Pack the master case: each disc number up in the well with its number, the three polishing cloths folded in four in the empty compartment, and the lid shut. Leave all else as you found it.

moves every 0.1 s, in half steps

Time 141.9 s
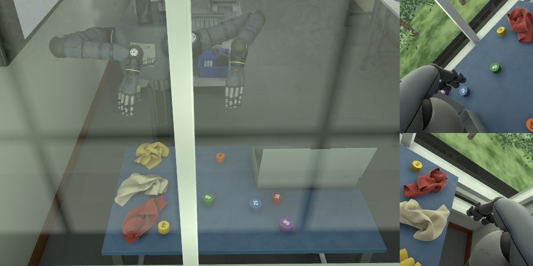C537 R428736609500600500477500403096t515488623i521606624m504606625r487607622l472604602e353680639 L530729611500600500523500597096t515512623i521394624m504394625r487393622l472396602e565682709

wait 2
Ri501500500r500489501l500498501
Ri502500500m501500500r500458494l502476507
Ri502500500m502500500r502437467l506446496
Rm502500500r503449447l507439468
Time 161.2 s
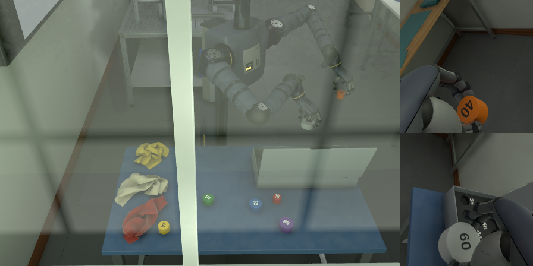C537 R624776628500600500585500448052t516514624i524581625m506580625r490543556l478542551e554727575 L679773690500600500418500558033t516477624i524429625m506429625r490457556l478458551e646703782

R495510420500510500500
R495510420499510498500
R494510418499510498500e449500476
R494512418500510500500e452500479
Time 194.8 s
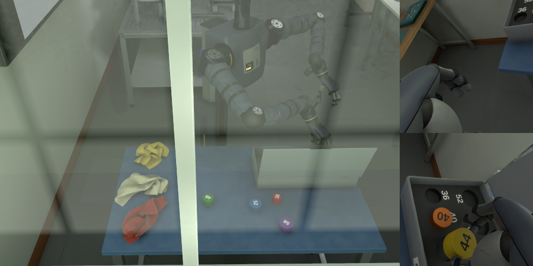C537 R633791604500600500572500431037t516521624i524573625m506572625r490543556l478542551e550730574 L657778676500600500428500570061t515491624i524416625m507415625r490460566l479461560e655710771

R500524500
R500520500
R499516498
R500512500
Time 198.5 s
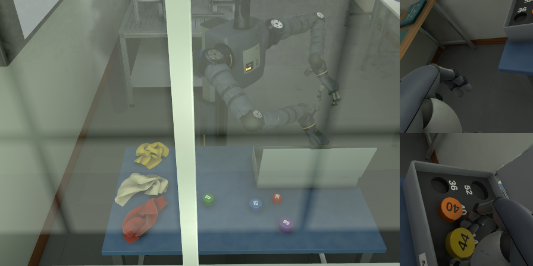C537 R633801604500600500572500431046t515516624i523577625m506577625r490543556l478542551e550734576 L657778676500600500428500570061t515491624i524416625m507415625r490460566l479461560e655710771

R499472498r500500504l501498505
R493466496r500499504l500499503
R481466493t500496500i500504500m500504500r500498507l501498505
R467470487500502500500t500489500i500511500m500511500l500500503e475478478
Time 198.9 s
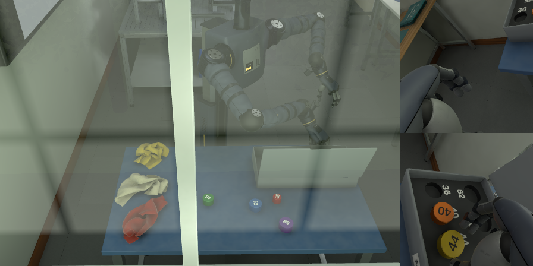C537 R631794603500600500572500431047t515515624i524578625m506578625r490541561l478540555e548731573 L657778676500600500428500570061t515491624i524416625m507415625r490460566l479461560e655710771

R453474483r500499504l500500502
R439482479501502502500r500500502l500500502
R427488474501502502500
R420492470500502500500e424486471
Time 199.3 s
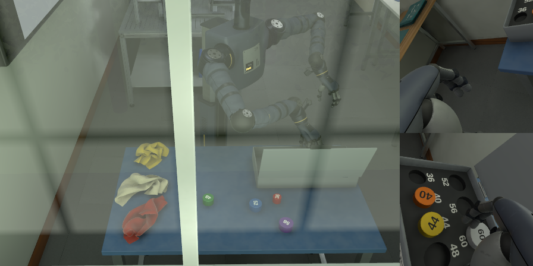C537 R619790599500600500571500429067t515506624i524588625m506588625r490540566l478540559e537728567 L657778676500600500428500570061t515491624i524416625m507415625r490460566l479461560e655710771

R415494469500504500500e416484471
R413494468l501499501e414484478
R414496470501504502500e411486483
R414496470501506502500e409484488
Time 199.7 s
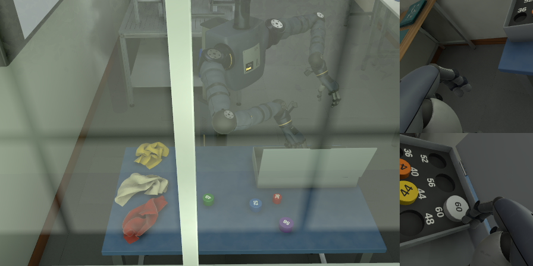C537 R600789592500600500569500428068t515505624i524588625m506588625r490540566l479539560e519725562 L657778676500600500428500570061t515491624i524416625m507415625r490460566l479461560e655710771

R414496472500508500500e408484494
R413498474500510500500e408482499
R411500477501512502500
R411498477501514502500
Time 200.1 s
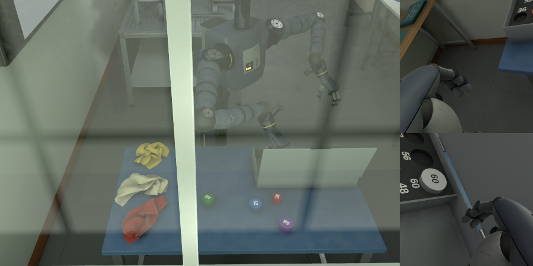C537 R581788586500600500564500423068t515505624i524588625m506588625r490540566l479539560e499721562 L657778676500600500428500570061t515491624i524416625m507415625r490460566l479461560e655710771

R411500477500516500500
R412500478500516500500
R412500478500518500500
R413502476501518502500
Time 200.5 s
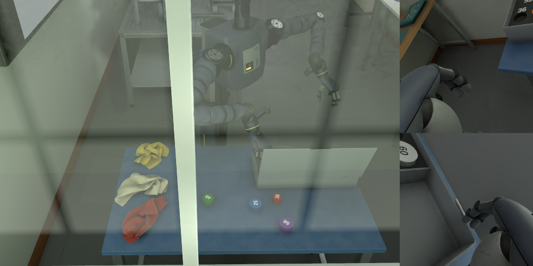C537 R565788581500600500555500417068t515505624i524588625m506588625r490540566l479539560e479717567 L657778676500600500428500570061t515491624i524416625m507415625r490460566l479461560e655710771

R415502473501516502500
R415504469500516500500
R418506464500516500500
R421508459500514500500
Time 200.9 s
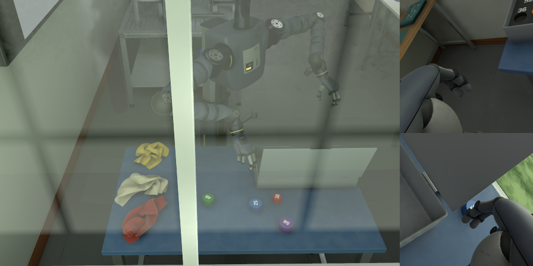C537 R544789574500600500543500410068t515505624i524588625m506588625r490540566l479539560e461709576 L657778676500600500428500570061t515491624i524416625m507415625r490460566l479461560e655710771

R423510452500514500500
R426512449500514500500
R428512447500512500500e457472544
R428512447500512500500e465476542
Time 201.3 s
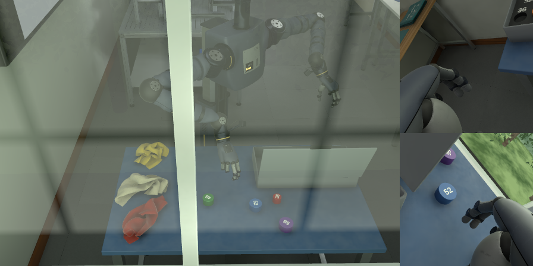C537 R528791563500600500534500406068t515505624i524588625m506588625r490540566l479539560e450702586 L657778676500600500428500570061t515491624i524416625m507415625r490460566l479461560e655710771

R428512447500514500500e470480538
R430514448500514500500
R433518451498512501500
R444520458498510501500
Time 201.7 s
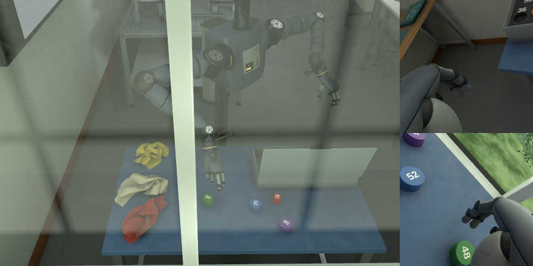C537 R513795552500600500525500403068t515505624i524588625m506588625r490540566l479539560e444698593 L657778676500600500428500570061t515491624i524416625m507415625r490460566l479461560e655710771

R455524468500508500500
R468524476
R479522485500504500500
R489520493
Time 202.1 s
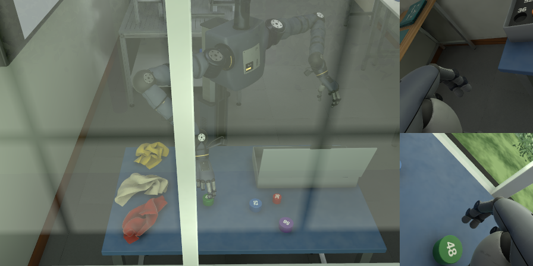C537 R506800546501600500520500402068t515505624i524588625m506588625r490540566l479539560e444697593 L657778676500600500428500570061t515491624i524416625m507415625r490460566l479461560e655710771

R498516499
R500508500
hold
hold
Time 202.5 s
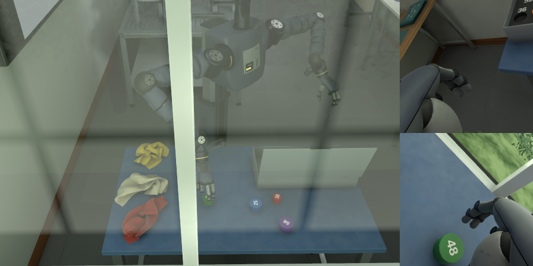C537 R505802546500600500520500402068t515505624i524588625m506588625r490540566l479539560e445698592 L657778676500600500428500570061t515491624i524416625m507415625r490460566l479461560e655710771

R501508502t500503500i500497500m500497500
R501518502t500507500i499497500l500500499
R498526501t500503500l500501500
R498530501t500507500i500496500m500497500l500500499
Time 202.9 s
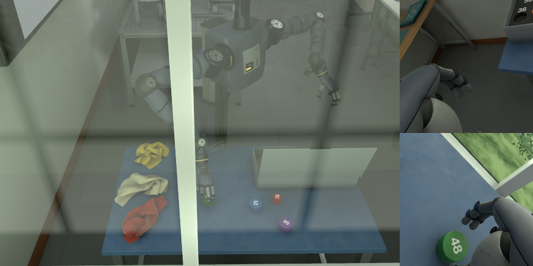C537 R505805546500600500520500402061t515510624i523585625m506586625r490540566l479539559e446700590 L657778676500600500428500570061t515491624i524416625m507415625r490460566l479461560e655710771

R500530500t500499500i501500500m500499500l500500501
R500526500t500498500i500501500
R500520500m500501500
R500514500
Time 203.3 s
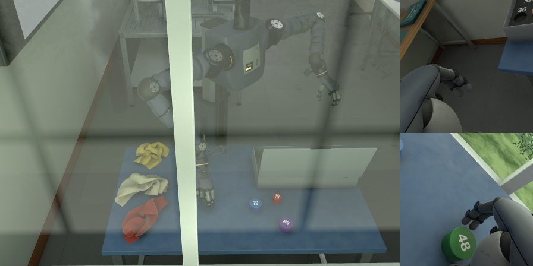C537 R505811546500600500520500402061t515509624i524585625m506585625r490540566l478539560e449702587 L657778676500600500428500570061t515491624i524416625m507415625r490460566l479461560e655710771

R500506500
hold
hold
Rt500509500i500492500m500492500
Rt500513500i500488500m500488500
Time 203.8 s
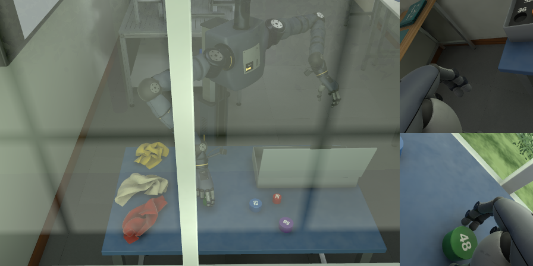C537 R505812546500600500520500402053t515513624i523581625m506581625r490540566l478539560e450703586 L657778676500600500428500570061t515491624i524416625m507415625r490460566l479461560e655710771

Rt500512500i500488500m500488500
Rt500502500i500499500m500499500l500500499
Rt501508499i500498500m500498499r500500498l501500498
Rt501517497i499494499m500494498r500500497l501500497
Rt501520495i499491498m500491497r500500497
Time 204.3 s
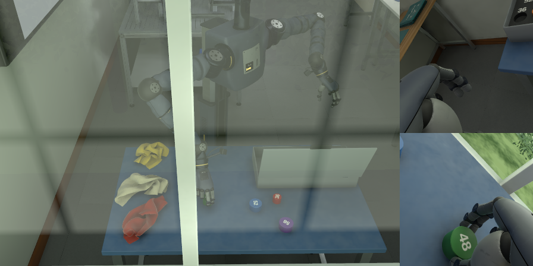C537 R505812546500600500520500402042t515519624i524576626m506576625r490540564l479539558e449703586 L657778676500600500428500570061t515491624i524416625m507415625r490460566l479461560e655710771

Rt501518496i499490498r500500497l501500497
R500500500t501520496i499487498m500488497r500500497
Rr500500497l501501498
Rt502521495r500500497l500500498
hold
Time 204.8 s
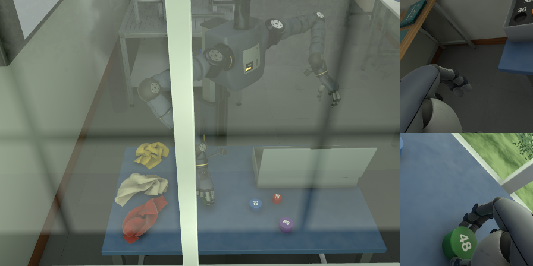C537 R505812546500600500520500402041t515519624i524575625m507575625r490540560l479540554e450703586 L657778676500600500428500570061t515491624i524416625m507415625r490460566l479461560e655710771

Ri499489498r500501497l500500498
R500496500
R500488500
R500478500r500501499l500501499
